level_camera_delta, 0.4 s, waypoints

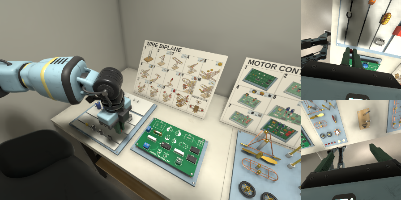R 491 167 -17, 0 100 0, 85 0 -52, 110. L -115 424 317, 0 100 1, 51 -1 86, 9. Base. Head 31 41. Camera 491, 0 66 75, 100 0 0

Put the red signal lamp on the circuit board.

R500500500500500500500 L617500448500500500498
